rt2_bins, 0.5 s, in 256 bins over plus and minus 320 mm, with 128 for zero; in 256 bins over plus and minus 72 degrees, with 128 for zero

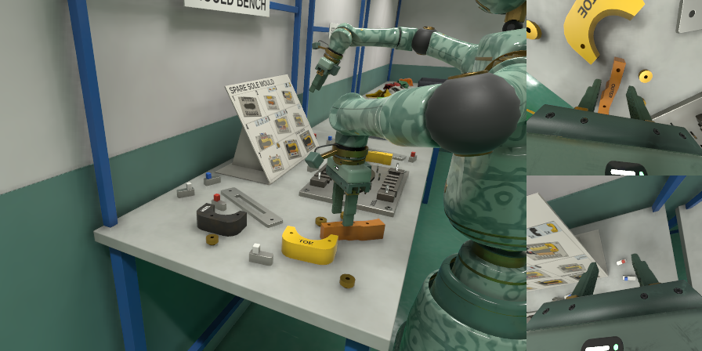R 665 -350 223, 43 0 -90, -1 -100 0, 59. L 350 325 59, 0 0 -100, 64 -77 0, 46. Base. Camera 198 1003 409, 42 -83 -37, -89 -46 3

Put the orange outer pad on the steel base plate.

0 128 128 128 128 128 128 117 128 128 117 128 128 128 148 128 128 128
